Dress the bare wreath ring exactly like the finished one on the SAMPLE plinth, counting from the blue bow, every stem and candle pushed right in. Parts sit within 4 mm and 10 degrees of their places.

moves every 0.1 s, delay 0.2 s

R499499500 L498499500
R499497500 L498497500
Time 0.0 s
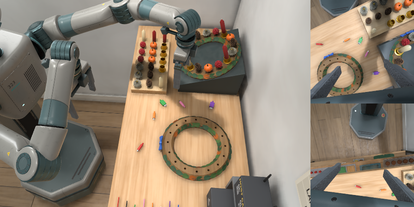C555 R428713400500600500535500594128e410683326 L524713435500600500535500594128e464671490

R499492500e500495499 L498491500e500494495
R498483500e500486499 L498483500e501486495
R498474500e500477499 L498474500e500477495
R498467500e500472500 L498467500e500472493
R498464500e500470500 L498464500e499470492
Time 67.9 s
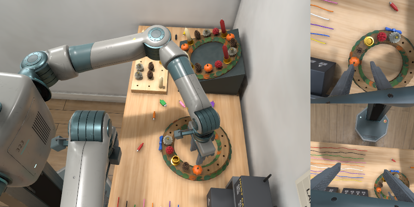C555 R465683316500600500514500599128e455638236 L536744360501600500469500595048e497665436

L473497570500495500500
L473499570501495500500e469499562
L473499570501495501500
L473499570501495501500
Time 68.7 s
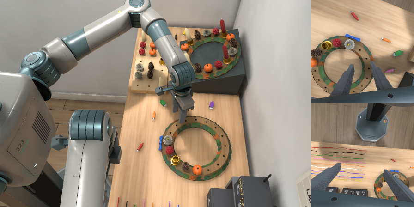C555 R465683316500600500514500599128e455638236 L521741401501600500460501591048e477664478

L473499569501495500500e449508546
L473499568501494500500e447510543
L473499569501494500500e445512540
L473499569501495501500
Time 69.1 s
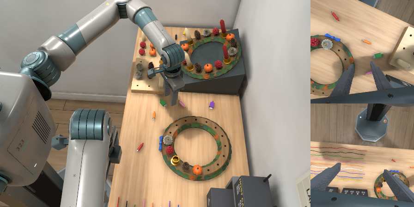C555 R465683317500600500514500599128e455638236 L513741424500600499455501589048e461666495

L474499569500495501500
L473499569500495501500
L474499568501495500500
L473499569501495500500
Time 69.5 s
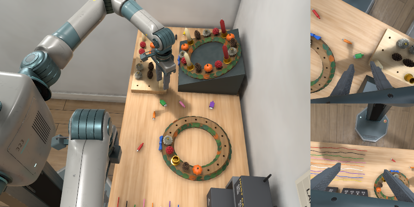C555 R465683317500600500514500599128e455638236 L504741449500600499449501586048e442671508

L473499568501495500500
L473499569501495500500
L473499569501495500500
L473499569501495500500
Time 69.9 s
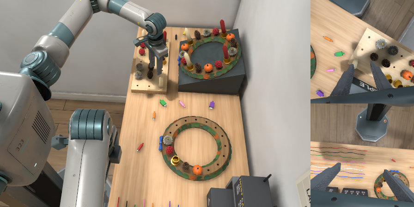C555 R465683317500600500514500599128e455638235 L496741471500600499444501583048e423677516

L473498569501495500500
L473499569501494500500e460514504
L474499569501494500500e466515502
L474501567501495501500
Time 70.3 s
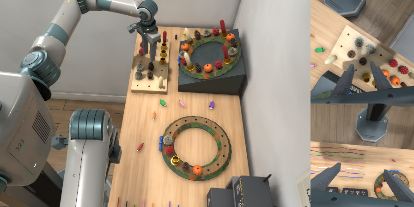C555 R465683317500600500514500599128e455638235 L488741493500600499440501580048e407681519

L478505557
L482510543
L489509526501499500500
hold
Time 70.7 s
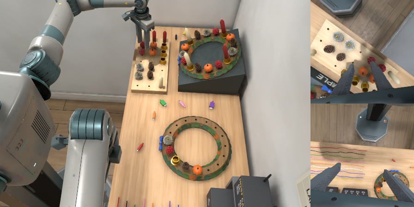C555 R465683317500600500514500599128e455638235 L480742514500600499436501577048e396686520

hold
hold
hold
L498514499
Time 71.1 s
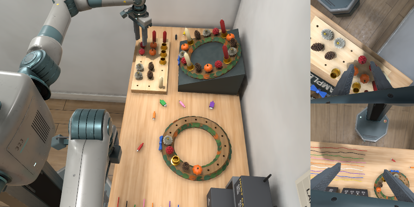C555 R465683317500600500514500599128e455638235 L478744521500600500435500576048e393687520

L498529499
L498543499
L499546500e501502500
L499541500e502502500
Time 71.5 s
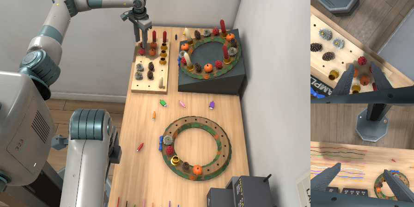C555 R465683317500600500514500599128e455638235 L478750521500600500435500576048e393687520

L499532499e502502500
L499521499e502500500
L499513499e502500500
hold
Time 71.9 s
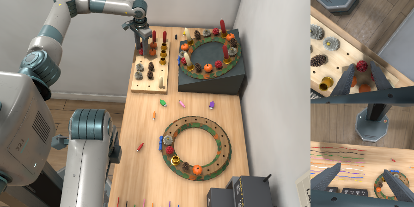C555 R465683317500600500514500599128e455638235 L478763521500600500435500576048e393687520

L499502499
hold
hold
hold
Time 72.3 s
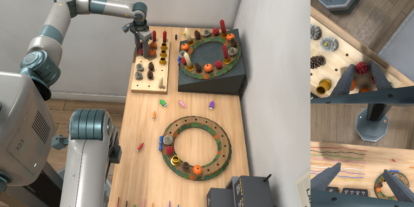C555 R465683317500600500514500599128e455638235 L478765521500600500435500576048e393687520

L499499499500500500494
hold
L499499499500500500494
hold
L499498499500500500494
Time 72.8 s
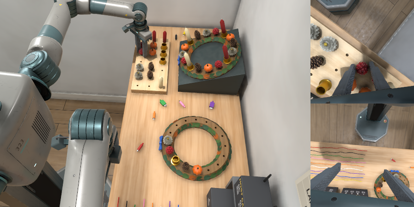C555 R465683317500600500514500599128e455638235 L478766521500600500435500576038e393687520

hold
L499498500500500500494
hold
hold
hold
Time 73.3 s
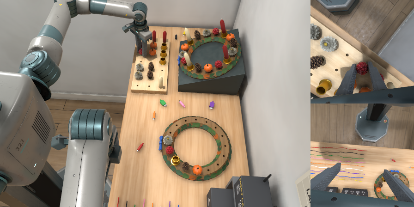C555 R465683317500600500514500599128e455638235 L478765521500600500435500576034e393687520

L499482499
L499465497
L502447490
L506441481e510497500
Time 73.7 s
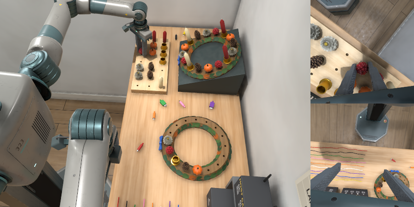C555 R465683317500600500514500599128e455638235 L478765521500600500435500576034e393687520

L513444466
L519453453500501500500
L524465442
L526475436500502500500
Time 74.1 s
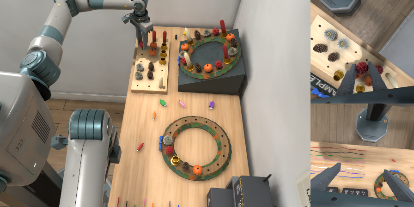C555 R465683317500600500514500599128e455638235 L480746515500600500435500576034e394686520

L527484433
L528489432
L528493431499501500500
L528496430
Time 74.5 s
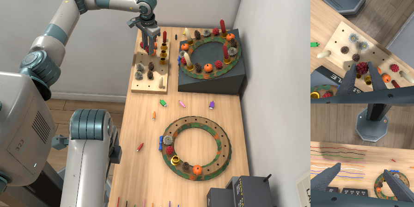C555 R465683317500600500514500599128e455638235 L489739495500600501436499577034e406682520

L528498430499502500500e556480483
L528498430
L529498431
L529498431499501499500
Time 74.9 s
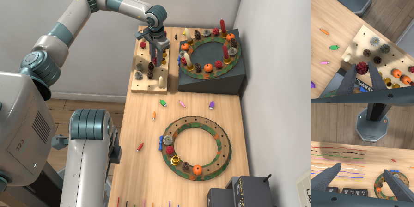C555 R465683317500600500514500599128e455638236 L498738473499600500437499578034e423676516

L529499430499501499500
L528499430499502499500
L528499430e560485461
L528499430e559485457
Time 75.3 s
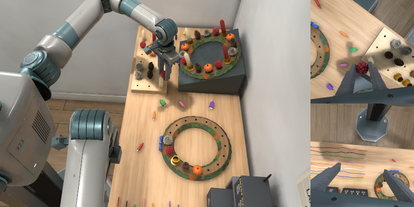C555 R465683317500600500514500599128e455638236 L508738452500600500438500578034e441670509

L528499430500501500500e557485454
L529498431e555488451
L529498431500502499500e553490447
L529498431e549492446
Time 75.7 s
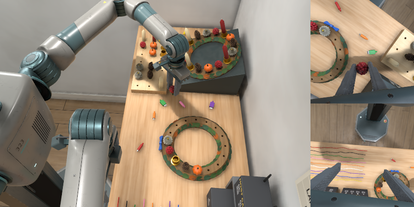C555 R465683317500600500514500599128e455638236 L516738433500600500439500579034e460666496

L528499430e547493442
L528499430499501499500
L528499430
L529499431499502499500
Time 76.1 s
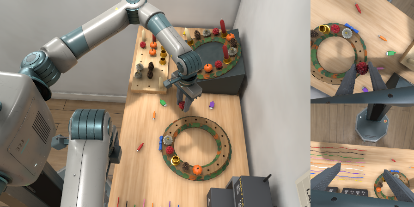C555 R465683317500600500514500599128e455638236 L527737409500600500440499580034e476662479

L529499430
L528499431
L528499431500501499500
L528499431500501499500
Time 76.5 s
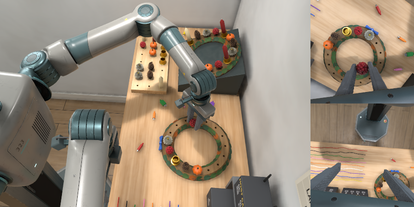C555 R465683316500600500514500599128e455638236 L536738387499600500442500581034e488662460

L528502431500502499500e521506423
L528506434e516507424
L523513446e512512435
L516518461
